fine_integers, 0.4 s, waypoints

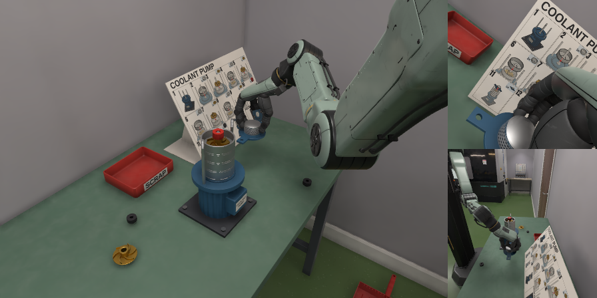R 560 -400 157, -1 1 -100, 100 7 -1, 42, tips 20 25 148, 31 87 150, 8 86 150, -14 51 68. Camera 85 327 678, 51 -63 -58, -77 -63 1
56011,-40047,15739,-21348,-22877,-73,4175,1965,2537,14849,3142,8659,15003,800,8585,14965,-1423,5132,6762

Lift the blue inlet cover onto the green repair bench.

56014,-40022,7258,-21435,-22940,-23,2680,2244,5040,14247,2976,7224,14700,779,7432,14624,-1427,5140,6764
